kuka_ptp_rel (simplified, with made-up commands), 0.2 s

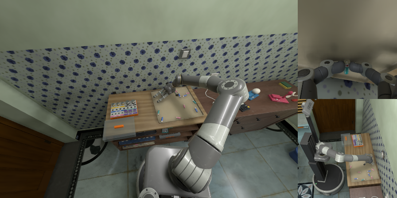R joints 39 66 53 88 -50 43 -131, 723 55 864, 20 39 -90, -74 66 12, 7, tips 0 -17 158, 30 125 157, 0 13 160, -30 121 160. Torso joints 788. Base. Camera 16 162 1651, 62 4 -78, 7 -100 0

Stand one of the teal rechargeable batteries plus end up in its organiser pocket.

GRIP(3.0)
SET_thumb({thumb_x 0.0, thumb_y 1.4, thumb_z -0.1})
SET_index({index_x 0.0, index_y -2.0, index_z 1.0})
SET_middle({middle_x 0.0, middle_y -1.5, middle_z 0.7})
SET_ring({ring_x 0.0, ring_y -2.0, ring_z 1.0})
